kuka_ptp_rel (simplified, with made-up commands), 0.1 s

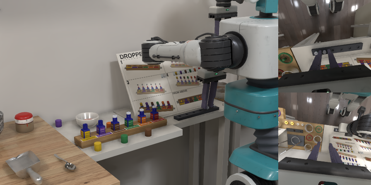R joints 116 39 -91 94 -69 104 -123, 450 -190 262, 0 0 -100, 0 100 0, 38. L joints 82 5 -93 100 74 -89 97, 383 -52 21, 14 0 -99, -2 100 0, 26. Torso joints 379. Base. Camera -768 1040 554, 80 -52 -29, -55 -84 -2

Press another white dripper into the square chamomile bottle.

L: PTP_REL {A1 -0.04, A2 0.09, A3 0.09, A4 -0.12, A5 0.21, A6 0.08, A7 -0.48}
L: GRIP(0.0)
